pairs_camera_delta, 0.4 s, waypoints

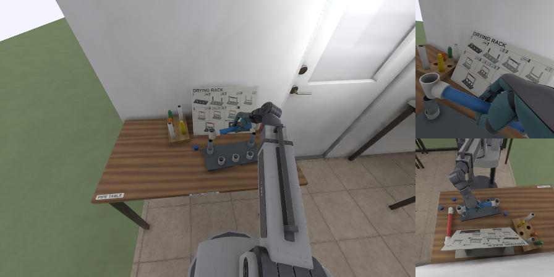R 151 -57 830, -37 68 63, -22 -73 65, 21, tips 15 27 122, 24 63 123, 7 64 122, -8 29 64, -17 31 57. Base. Camera 747, 0 -67 -74

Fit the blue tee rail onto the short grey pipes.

position x=-4 y=+11 z=-4 rotation rx=-0.6 ry=-0.8 rz=+1.4 grip=-15 thumb thumb_x=+4 thumb_y=+18 thumb_z=-6 index index_x=-1 index_y=-9 index_z=-2 middle middle_x=+0 middle_y=-7 middle_z=-3 ring ring_x=+0 ring_y=+0 ring_z=-1 little little_x=+1 little_y=+0 little_z=+1 | base forward=+0 left=+0 turn_left=+0.0
